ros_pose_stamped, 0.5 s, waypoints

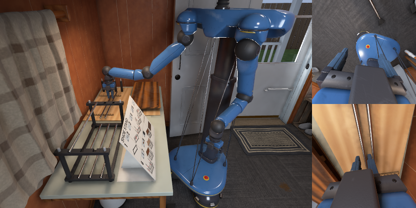R 510 -608 867, 0 0 -100, 79 -62 0, 23. L 232 231 713, 0 0 -100, 10 -100 0, 94. Base. Camera 995 657 1549, -52 -69 -50, -79 61 -1
right_pose: {position: {x: 0.5099, y: -0.6080, z: 0.8671}, orientation: {x: 0.899, y: 0.438, z: 0.001, w: 0.001}}
right_gripper: {position: 0.0228}
left_pose: {position: {x: 0.2317, y: 0.2310, z: 0.7126}, orientation: {x: -0.999, y: -0.049, z: 0.001, w: 0.000}}
left_gripper: {position: 0.0940}
base: {forward: 0.0000, left: 0.0000, turn_left: 0.000}

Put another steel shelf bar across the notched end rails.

right_pose: {position: {x: 0.5108, y: -0.6071, z: 0.8081}, orientation: {x: 0.901, y: 0.435, z: 0.000, w: -0.001}}
left_pose: {position: {x: 0.2317, y: 0.2311, z: 0.7126}, orientation: {x: -0.999, y: -0.049, z: 0.001, w: 0.000}}
base: {forward: 0.0000, left: -0.0001, turn_left: 0.000}
